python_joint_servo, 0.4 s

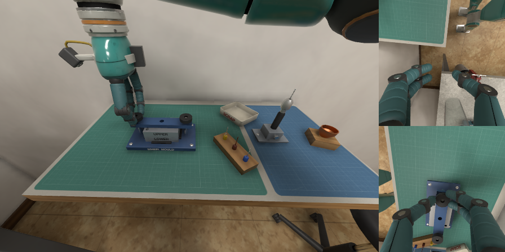R joints 81 4 -56 69 63 -99 65, 430 126 74, -3 1 -100, 99 14 -2, 20, tips 0 -20 145, 12 15 146, -12 19 146. L joints 105 102 -109 137 -89 67 -126, 296 338 131, 0 0 -100, -100 -2 0, 38, tips 0 28 145, 12 -27 147, -12 -27 147. Torso joints 477. Base. Head 0 40. Camera 193 1 239, 76 0 -64, 0 -100 0
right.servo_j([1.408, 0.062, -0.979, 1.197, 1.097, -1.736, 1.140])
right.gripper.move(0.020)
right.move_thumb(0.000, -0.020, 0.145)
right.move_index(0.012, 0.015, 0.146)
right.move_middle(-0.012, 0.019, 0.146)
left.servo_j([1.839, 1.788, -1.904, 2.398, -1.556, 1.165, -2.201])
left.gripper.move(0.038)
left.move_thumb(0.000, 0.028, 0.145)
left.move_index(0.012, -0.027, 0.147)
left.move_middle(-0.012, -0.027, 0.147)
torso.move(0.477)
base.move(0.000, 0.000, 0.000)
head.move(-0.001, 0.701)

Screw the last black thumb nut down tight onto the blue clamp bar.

right.servo_j([1.336, 0.013, -0.861, 1.196, 0.948, -1.819, 1.984])
right.gripper.move(0.005)
right.move_thumb(0.000, -0.006, 0.140)
right.move_index(0.012, 0.006, 0.142)
right.move_middle(-0.012, 0.009, 0.143)
left.servo_j([1.839, 1.786, -1.904, 2.399, -1.557, 1.166, -2.197])
left.move_index(0.012, -0.027, 0.146)
